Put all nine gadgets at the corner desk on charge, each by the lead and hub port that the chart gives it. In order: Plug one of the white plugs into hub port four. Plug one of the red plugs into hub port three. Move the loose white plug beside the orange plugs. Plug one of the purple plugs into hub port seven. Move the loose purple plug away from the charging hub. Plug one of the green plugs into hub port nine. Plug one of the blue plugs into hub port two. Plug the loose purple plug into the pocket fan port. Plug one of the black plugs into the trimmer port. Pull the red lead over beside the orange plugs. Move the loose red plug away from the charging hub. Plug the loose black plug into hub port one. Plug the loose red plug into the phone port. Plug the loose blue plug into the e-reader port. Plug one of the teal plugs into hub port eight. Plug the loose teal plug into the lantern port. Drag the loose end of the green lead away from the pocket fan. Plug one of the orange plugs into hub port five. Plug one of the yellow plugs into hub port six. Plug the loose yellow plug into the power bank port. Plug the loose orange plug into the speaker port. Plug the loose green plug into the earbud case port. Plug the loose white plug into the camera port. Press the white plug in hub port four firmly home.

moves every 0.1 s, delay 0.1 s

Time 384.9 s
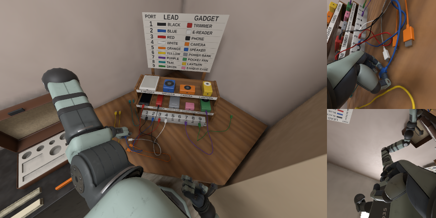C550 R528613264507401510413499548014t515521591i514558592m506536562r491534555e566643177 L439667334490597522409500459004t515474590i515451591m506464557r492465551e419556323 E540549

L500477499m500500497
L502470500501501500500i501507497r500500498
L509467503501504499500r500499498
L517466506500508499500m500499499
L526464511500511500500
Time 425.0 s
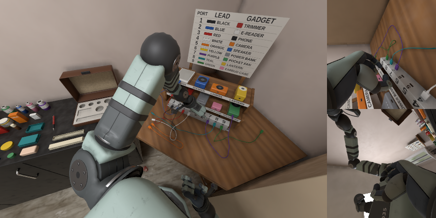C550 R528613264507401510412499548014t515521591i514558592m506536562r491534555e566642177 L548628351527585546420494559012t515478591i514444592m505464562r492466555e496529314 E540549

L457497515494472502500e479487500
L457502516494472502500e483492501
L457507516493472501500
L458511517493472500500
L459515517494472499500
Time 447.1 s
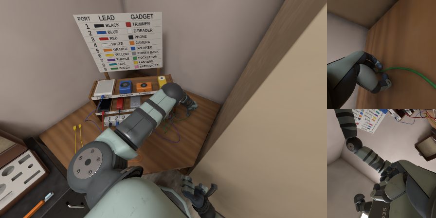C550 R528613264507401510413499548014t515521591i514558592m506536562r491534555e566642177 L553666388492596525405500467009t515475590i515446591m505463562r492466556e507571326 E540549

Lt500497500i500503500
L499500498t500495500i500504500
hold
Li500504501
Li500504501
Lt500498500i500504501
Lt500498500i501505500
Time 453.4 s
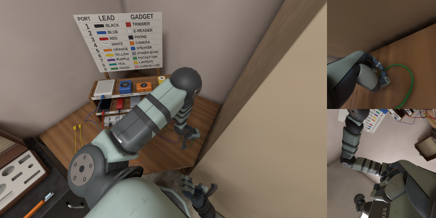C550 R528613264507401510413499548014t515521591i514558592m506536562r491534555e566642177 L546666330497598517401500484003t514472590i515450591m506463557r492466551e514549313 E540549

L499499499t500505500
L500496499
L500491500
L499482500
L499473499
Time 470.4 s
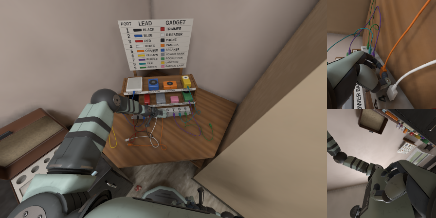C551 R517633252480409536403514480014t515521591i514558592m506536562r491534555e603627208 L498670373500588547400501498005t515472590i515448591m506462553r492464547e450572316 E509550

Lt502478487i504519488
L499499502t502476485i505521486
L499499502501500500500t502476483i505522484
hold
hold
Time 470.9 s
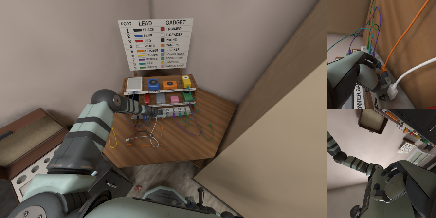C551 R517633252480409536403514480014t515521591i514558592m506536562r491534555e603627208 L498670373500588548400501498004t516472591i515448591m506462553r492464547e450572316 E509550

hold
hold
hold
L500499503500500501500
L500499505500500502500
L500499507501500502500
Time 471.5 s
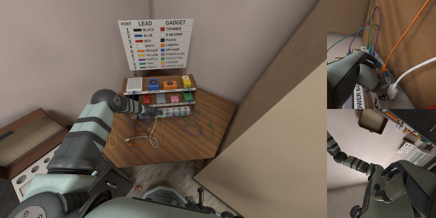C551 R517633252480409536403514480014t515521591i514558592m506536562r491534555e603627208 L498670373499588547400500498004t516472591i515448591m506462553r492464547e451572316 E509550

L499499510501501502500
L499499513
L499499514501502500500
L499499513501502500500
L499499512
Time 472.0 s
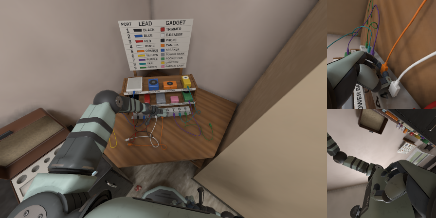C550 R517633252480409536403514480014t515521591i514558592m506536562r491534555e603627209 L498670376498588548400497501004t518472591i515448591m506462553r492464547e452574316 E509550

hold
L499499506
hold
hold
hold
hold
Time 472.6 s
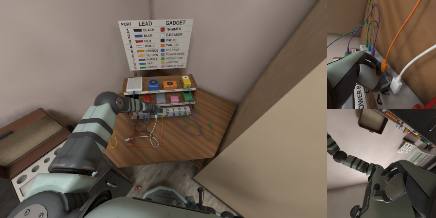C550 R517633252480409536403514480014t515521591i514558592m506536562r491534555e603627209 L498670378498588548400497502004t518472591i515448591m505462553r492464547e452575317 E509550

hold
Lt500481488i503517489
L500499506500500503500t500493497i501507497
L500498506500500505500t500501500i499500500
L500498506500499504500i499499500
L499499506501499502500t499501500
Lt499501500i500499500
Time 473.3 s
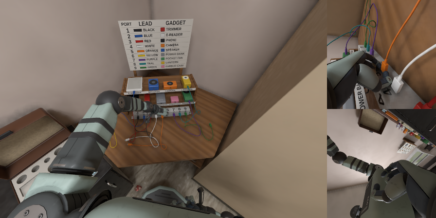C550 R517633252480409536403514480014t515521591i514558592m506536562r491534555e603627209 L498670378495588548400493502005t519473591i515448591m505463552r492464547e454574316 E509550

L499499504500499501500t499503500i500497500
L499499496499499503500t499505500i500495500
L499500486499498505500t499506500i500496500
L500502480498498505500t499504500i500499500
L499503479t500501500
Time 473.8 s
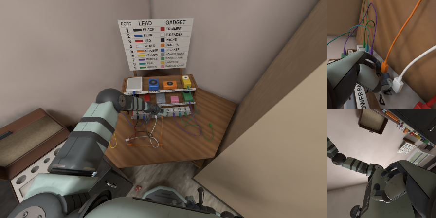C551 R517633252480409536403514480014t515521591i514558592m506536562r491534555e603627208 L498670375491587548401489501012t518477591i515443591m506462553r492464547e455570315 E509550

L499501488t500499500
Lt500499500m500500501r500500501
L499500499t498500500m500501505r500501504
Lm500500505
Lt498500500m500500505r500501505
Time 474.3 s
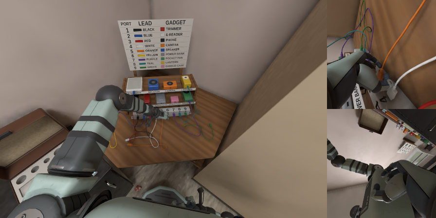C551 R517633252480409536403514480014t515521591i514558592m506536562r491534555e603627208 L497671370488588547401486501013t517478591i515444591m506463554r492464548e457568315 E509550

Lt498500500m500500505r500501505
L500498499
L500498499m500501503
Lr500500501
hold
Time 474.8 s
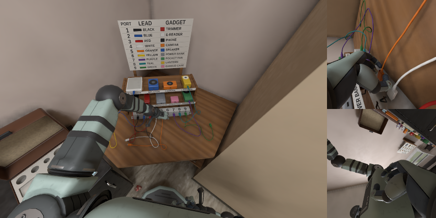C551 R517633252480409536403514480014t515521591i514558592m506536562r491534555e603627208 L497671370488588547401486501012t514478591i515444591m506464561r492466555e457567315 E509550

hold
L500498499t500496500i500503501
L500497498t500495500i500504501
Li500505500
L499499499i500505500
Lt500498500i500505500
Li501505500
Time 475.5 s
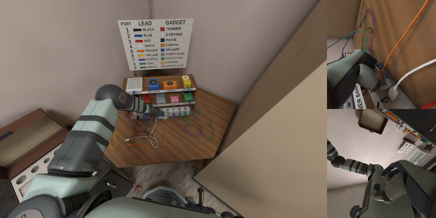C551 R517633252480409536403514480014t515521591i514558592m506536562r491534555e603627208 L498670370488588547401486501005t514474591i515448592m506464562r492466555e457567315 E509550

Lt500498500i501505500
Lt500498500i501505500
Lt500499498i500503498
Lt501492496i501508495m500500498r500500498
Lt502486493i503513492m500500497
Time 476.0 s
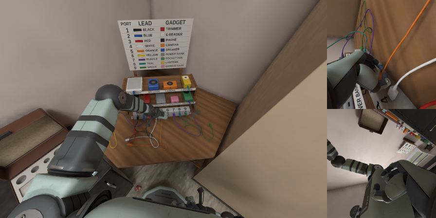C551 R517633252480409536403514480014t515521591i514558592m506536562r491534555e603627208 L498670370488588547401486501002t514473591i516454593m506464562r492466555e457567315 E509550

Lt502485492i503513492r500500497
L500500501t501487493i502511493m500500497
L500501504t501490496i502508496m500500497r500500498
L500501508t501491496i501507496r500500498
L500501511t500490495i500507496m500500497r500500498
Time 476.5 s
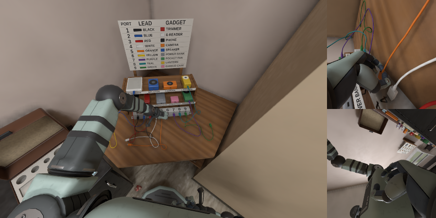C551 R517633252480409536403514480014t515521591i514558592m506536562r491534555e603627208 L498671370488588547401486500001t515473591i517455591m506464558r492466552e457568315 E509550

L500500514t500488494i500508495r500500498
L498498518t501486493i502509495m500500497r500500498
L497498518i501508496r500499498
L496498515t500488494i502509496m500499498
L495497515t499488495
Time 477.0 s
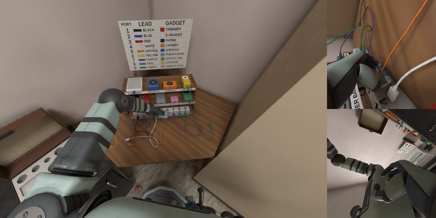C550 R517633252480409536403514480014t515521591i514558592m506536562r491534555e602627209 L498672373488588546401486501000t518470589i517458589m506464554r492466549e457571316 E509550

Lm500499499r499499499
hold
hold
L495497508502499500500
L495497503i501508497e495496501
L496497503501499501500t498493496i501504498m500500502r500500501
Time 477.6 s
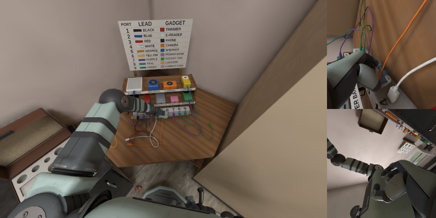C550 R517633252480409536403514480014t515521591i514558592m506536562r491534555e602627209 L498672373488588546401486501000t518469590i516458589m506463552r491464547e457571316 E509550

L496497503501500502500t498497499i500499501m500501505r501501504
L496497503501500503500t497504501i499491503m500503507
L497496502501500504500t496502501i498494502m500502507r501502506
L499492501500500504500t496506501i498491502m499500505r500501505
L501486498500500503500t496510502i498488501m499498503
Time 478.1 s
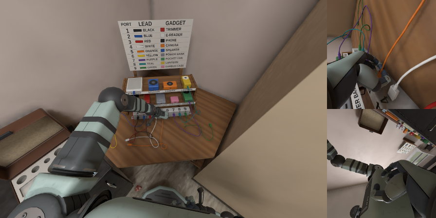C551 R517633252480409536403514480014t515521591i514558592m506536562r491534555e602627209 L498672372485587547402482501000t517469590i516452591m506465559r492466552e458569315 E509550

L505475493501499498500t496513501i497486501
L505467485499499492500t497505500i499497500m500499501
L491465480495497491500t500501499i500501500
L474465479490494493500t501499499i500502500
L459465478486492494500
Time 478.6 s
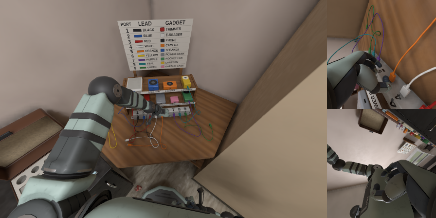C551 R517633252480409536403514480014t515521591i514558592m506536562r491534555e602627208 L498659367489589545401488499015t513479591i514442592m505463562r492466555e454556313 E509550

L451464476484491493500
L444470476489492494500e448472481
L440478477495493496500
L437485479499494496500
L436489481501494497500
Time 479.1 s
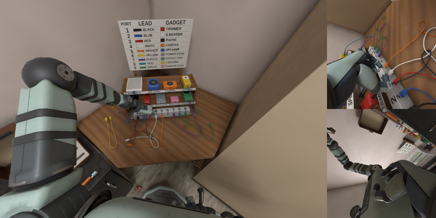C551 R517633252480409536403514480014t515521591i514558592m506536562r491534555e603627208 L472644355493596525401497486015t514480590i514442592m505463562r492466555e431540304 E509550

L434495485503494498500
L433500490505493500500
L433506496507492501500
L434510500508492502500
L434513504509493503500
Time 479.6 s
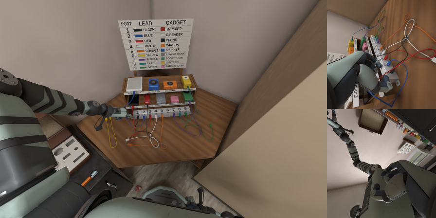C551 R517633252479409536403514480014t515521591i514558592m506536562r491534555e603627208 L437642349492595531403501474015t514480590i514442592m505463562r492466555e408538292 E509550

L436516508509493503500e470525487
L443524518509493503500
L451530529509494504500
L460534537508495504500
L467535541507495504500
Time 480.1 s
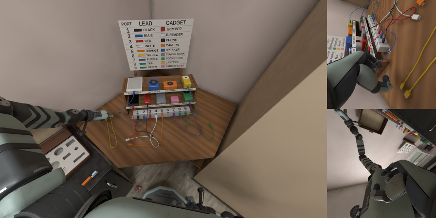C551 R518633252479409536403514480014t515521591i514558592m506536562r491534555e603627209 L405653357483588544407501463015t514480590i514442592m505463562r492466555e395554289 E509550

L474531537507496503500
L480524529506497503500
L488514517504498502500
L498505507
L502500501
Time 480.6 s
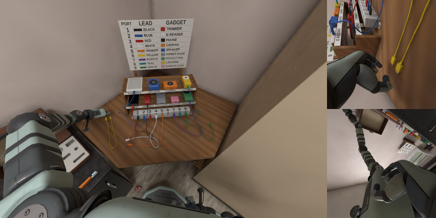C551 R517633252479409536403514480014t515521591i514558592m506536562r491534555e603627208 L391667373476582552410500457015t514480590i514442592m505463562r492466555e397579294 E509550

hold
hold
hold
L502499499
L503499499
hold
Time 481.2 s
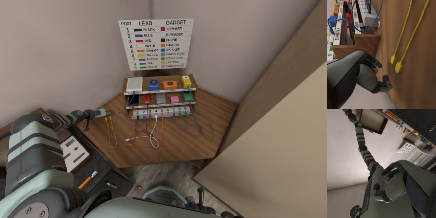C551 R517633252479409536403514480014t515521591i514558592m506536562r491534555e603627208 L391667374476582552410500457015t514480590i514442592m505463562r492466555e397580295 E509550

hold
hold
L500508495t500501500i500499499
L500518491500501500500
L500520492
L500516496
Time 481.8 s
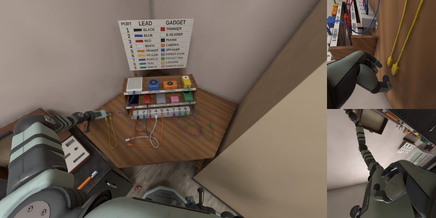C551 R517633252480409536403514480014t515521591i514558592m506536562r491534555e603627208 L391671372476582552409500458016t514480590i514441591m505463562r492466555e397583295 E509550

L500510498
L500505499
L498501498
L496500497
L495500496
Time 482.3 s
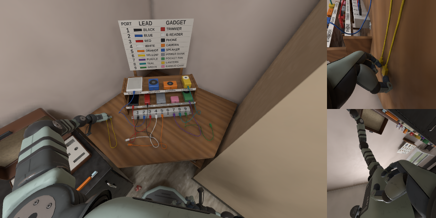C551 R517633252480409536403514480014t515521591i514558592m506536562r491534555e603627208 L391677371476582552409500458016t514480590i514441591m505463562r492466555e398589294 E509550

L496500497
L497501497
L499502498t501498500
L500502499t501495500
hold
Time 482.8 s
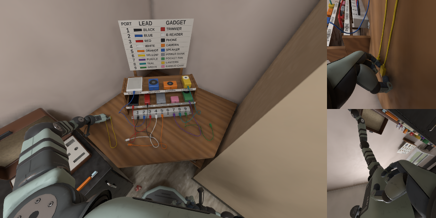C551 R517633252479409536403514480014t515521591i514558592m506536562r491534555e603627208 L389678370476582552409500458016t514480590i514441591m505463562r492466555e398591293 E509550

hold
hold
L501499499t500499500
Lt500499500
Lt500498500
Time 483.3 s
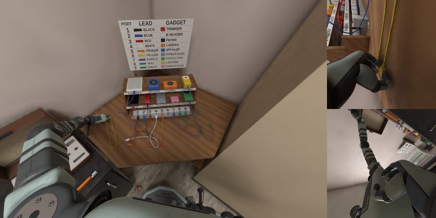C551 R517633252479409536403514480014t515521591i514558592m506536562r491534555e603627208 L389678370476582552409500458011t514475590i514441591m505463562r492466555e398591293 E509550

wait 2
Lt500499500
Lt500499500
hold
Lt500499500
Lt500503500
Lt500500499i500503499m500500499r500500499
Lt501499499i501504499m500500497r500500497
hold
Lm500500497
Lt500502501i500500501m500500502r500500503
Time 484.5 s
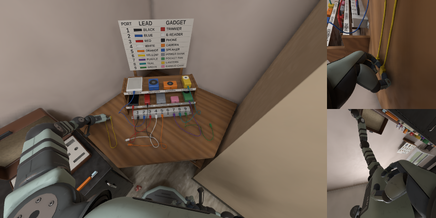C551 R517633252479409536403514480014t515521591i514558592m506536562r491534555e603627208 L389678370476582552409500458007t515473590i515444590m505463560r492466553e398591293 E509550

Lt500499501i500503501m500500503r500500503
hold
Lt500498501i500504501
Lt500502500i499500500
Lt500500499i500502499m500500499r500500499
Lt500498498i500503498m500500497r500500497
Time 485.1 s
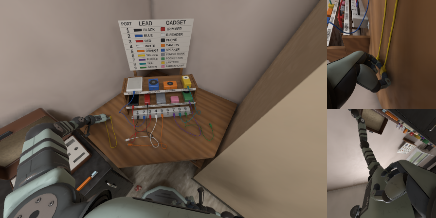C551 R517633252480409536403514480014t515521591i514558592m506536562r491534555e603627208 L389678370476582552409500458006t515473590i515446592m505463562r492466555e398591293 E509550

hold
Lm500500497
Lt500499500i500501500m500500497r500500498
hold
Lr500499498
Li500502500
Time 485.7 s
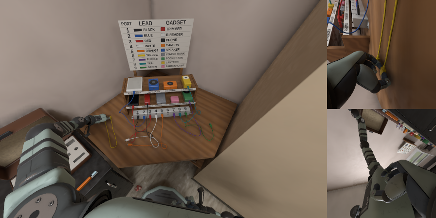C551 R517633252480409536403514480014t515521591i514558592m506536562r491534555e603627208 L389678370476582552409500458005t515473590i515447591m505463557r492466551e398591293 E509550

hold
hold
L500498499
hold
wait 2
L501493499t501496499i501504498
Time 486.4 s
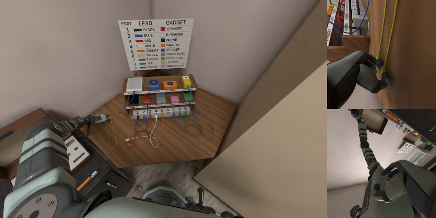C551 R517633252479409536403514480014t515521591i514558592m506536562r491534555e603627208 L389678370476582552409500458005t515473590i515447592m505463557r492465550e398591293 E509550

L501486499t501493498i501507497m500500499r500500499
L501476499m500500498r500499498
L502470497
L507467489500502500500t500493497m500500498r500499498
L512467478500503500500m500499498
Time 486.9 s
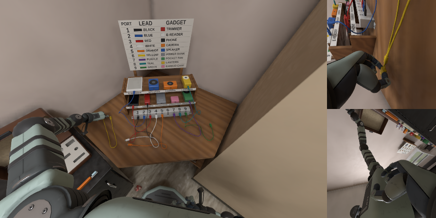C551 R517633252480409536403514480014t515521591i514558592m506536562r491534555e603627208 L389669370476582552409500458004t515472590i515448592m505463555r492464549e396581293 E509550

L519465468500504500500e489449483
L526464463500505500500t501492496i501508496r500500499
L532467461500505499500t502491495i502509495m500500499
L536472461500504499500t502489494i502511494
L539475462500504500500t501487493i502512493
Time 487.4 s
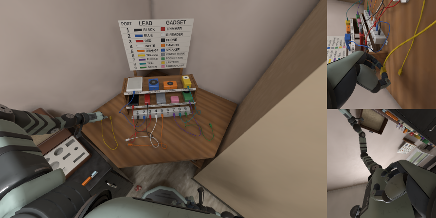C551 R517633252480409536403514480014t515521591i514558592m506536562r491534555e603627208 L399652355480582554407500464005t515472590i515448592m505462553r492464547e392555286 E509550

L541476463500505500500t501486493i503513493
L543478464500505500500t501487493i503512493
L546482466500506500500t501489495i502511495
L550487471500507500500t501494497i498507496
L552492476500507500500
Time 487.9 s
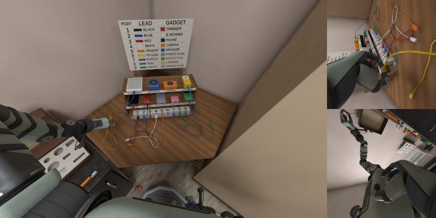C551 R517633252480409536403514480014t515521591i514558592m506536562r491534555e603627208 L421641336484581556404500473004t514472590i518448592m505462553r492464547e399537282 E509550

L554495479499507500500e511495508
L555495481499507499500e512498511
L555496482500508499500
L555498485500508500500
L555501492
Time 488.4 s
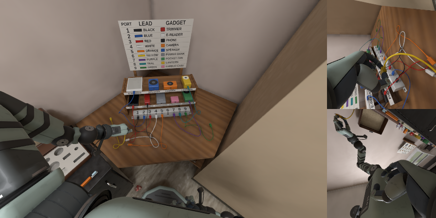C551 R517633252480409536403514480014t515521591i514558592m506536562r491534555e603627208 L450639326492582557401500485005t515472590i516448592m505462553r492464547e406535287 E509550

L556505498
L556508503500500500500
L555509506
L555510508
L553511512500500500500
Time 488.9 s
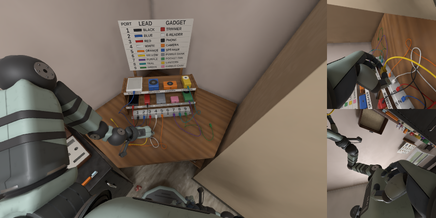C551 R517633252480409536403514480014t515521591i514558592m506536562r491534555e603627208 L479642326494582557401500489005t515472590i516448591m505462553r492464547e429538303 E509550

L546515523
L538519534500500500500t502491496i501508496
L530523541t502489495i501509495
L524524546t502488494i501511494
L521524547t502486493i502512493
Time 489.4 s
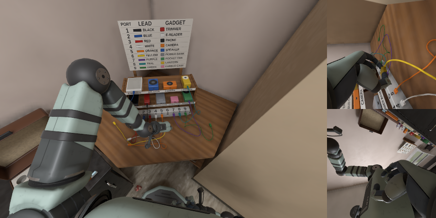C551 R517633252480409536403514480014t515521591i514558592m506536562r491534555e602627208 L503651340494582557401500489005t515472590i516448591m505462553r492464547e455544309 E509550

L521522546t502485492i503513493
L519519538t502484491i503514492
L515514529i501515491
L507507516
Lt502486493i501514493
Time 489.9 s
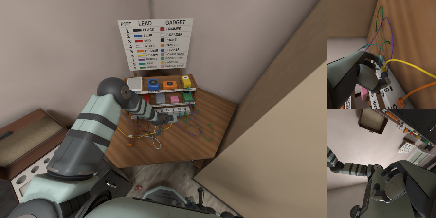C551 R517633252480409536403514480014t515521591i514558592m506536562r491534555e602627208 L514662361494582557401500489004t515472590i516448592m505462553r492464547e463560312 E509550

Lt501490495i502509496
Lt500492497i501507497
hold
hold
L498500500t501492496
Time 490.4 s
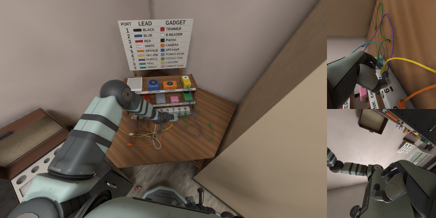C551 R517633252480409536403514480014t515521591i514558592m506536562r491534555e603627208 L514662363494582557401500489005t515472591i515448592m505462553r492464547e463561313 E509550

hold
hold
hold
L494506507500502501500
L490513515499504501500
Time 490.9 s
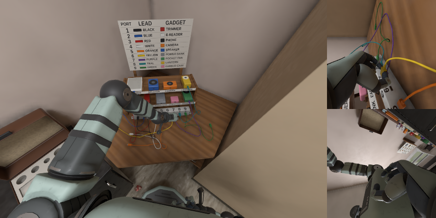C551 R517633252480409536403514480014t515521591i514558592m506536562r491534555e603627208 L514663363494582557401500489005t516472591i515448592m505462553r492464547e463561313 E509550

L487517518498505501500
L488516517498504501500
L492510514499502501500
L496503509
L499499504
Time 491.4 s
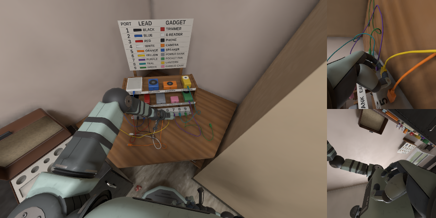C551 R517633252480409536403514480014t515521591i514558592m506536562r491534555e603627208 L509670371496583555400498496005t516472591i515448592m505462553r492464547e461571314 E509550

hold
hold
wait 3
L500499498
hold
hold
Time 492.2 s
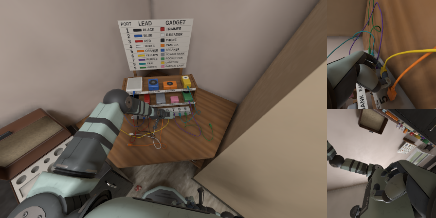C551 R517633252480409536403514480014t515521591i514558592m506536562r491534555e603627208 L509670372496583555400498496005t516472591i515448592m505462553r492464547e461571314 E509550

hold
L498499500501501501500t500489494i502510494
L497498501t500488493i502511494
L498498502501501501500i502512494
L499499502
L500500501
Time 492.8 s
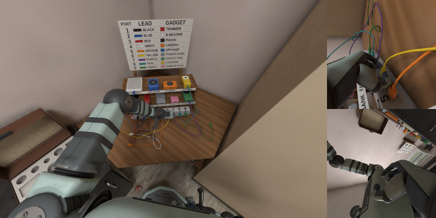C551 R517633252480409536403514480014t515521591i514558592m506536562r491534555e603627208 L509670373495582556400497497005t515472591i515448592m505462553r492464547e461571314 E509550

L500500502
L500499503500501500500
L499499503t501486493i503513493
Lt501484491i503515491
Lt501481489i503517489
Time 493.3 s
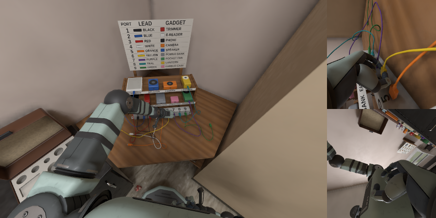C551 R517633252480409536403514480014t515521591i514558592m506536562r491534555e603627208 L509670374496583556400496498005t516472591i515448592m505462553r492464547e461572315 E509550

Lt502479487i502519487
Lt502477485i502521485
Lt503475482i504522483
L499499502
hold
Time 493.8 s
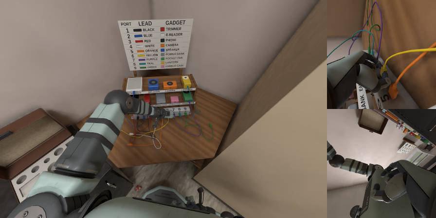C551 R517633252480409536403514480014t515521591i514558592m506536562r491534555e602627208 L509670374496583556400496498005t515472591i516448592m505462553r492464547e461572315 E509550

hold
L499499504501499499500
L498499506
L498499509
L498499511
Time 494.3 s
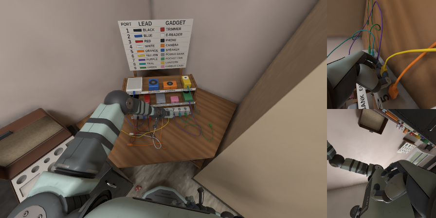C551 R517633252480409536403514480014t515521591i514558592m506536562r491534555e603627209 L509670375496583556400497497004t517472591i515448592m505462553r492464547e461573315 E509550

L498499513501501500500
L497498513
L498498511501501499500
L498498509
hold
